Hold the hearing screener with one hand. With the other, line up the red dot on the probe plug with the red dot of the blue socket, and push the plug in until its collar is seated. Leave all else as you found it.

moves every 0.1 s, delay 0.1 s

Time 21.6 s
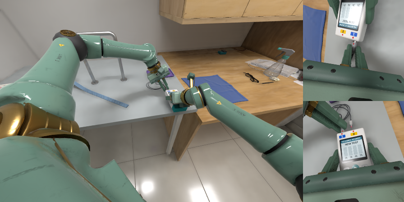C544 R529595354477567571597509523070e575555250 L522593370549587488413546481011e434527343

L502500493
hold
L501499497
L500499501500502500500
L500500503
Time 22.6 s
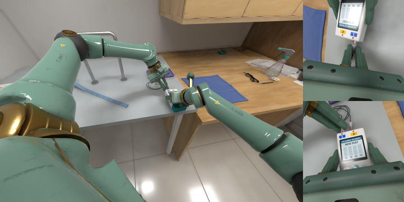C544 R528595355478566572597509522070e574555251 L522593371548587487413546482011e435527343

L499499501500500500525
hold
hold
L500499499
L498496498
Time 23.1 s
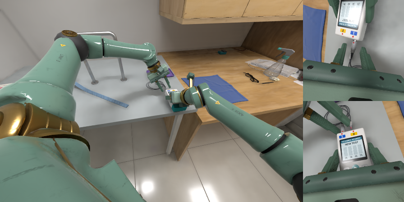C544 R529595355478566572597509522070e574555251 L522593371548587487413546482036e435527343

L495490498
L493483499
L492478501
R499499502500501499500 L491475505
R497501507500502498500 L492473509
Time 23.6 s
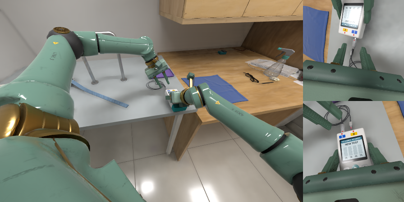C544 R529595355478566572597509521070e574555251 L519585371548587487413546482036e432525342

R495503511499502496500 L494474511
R494505514499503494500 L496477511
R495507513499504494500 L497481510
R497509508500503496500 L497485508
R499509503500502498500 L498490504e501500501
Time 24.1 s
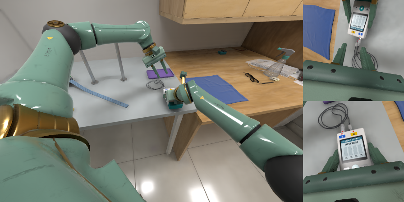C544 R526598361488569571599501516070e564554256 L516573377549586487413546482036e432521341

R499507500 L500495501
R499504499
hold
hold
R500500500499500500530
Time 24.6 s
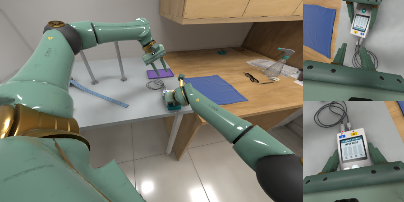C544 R526601362489569571599500515070e561556256 L516572378548587487413546482036e432522341

hold
R500494500
R500485499
R500478497
R500473495
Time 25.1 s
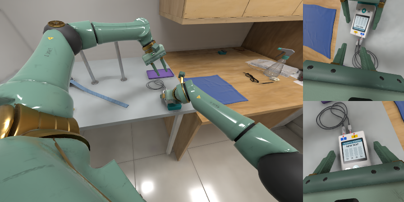C544 R526598362489570571599500515100e561554257 L516572378548587487413546482036e432522341

R500471493
R501471491
R501474490
R502477491
R501482493
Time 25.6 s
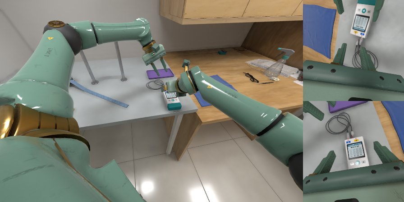C544 R526583358489570571599500515100e568545256 L516572378548587487413546482036e432522341

R500486495
R500492497
hold
hold
hold
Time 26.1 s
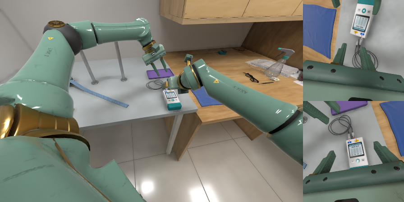C544 R527578356489570571599500515100e570542255 L516572378548587487413546482036e432522341

hold
hold
hold
hold
hold
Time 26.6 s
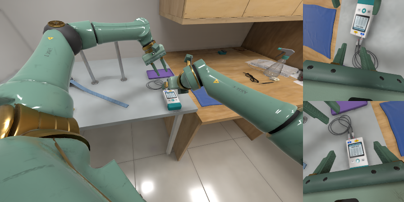C544 R527578356489570571599500515100e570542255 L516572378548587487413546482036e432522341

done
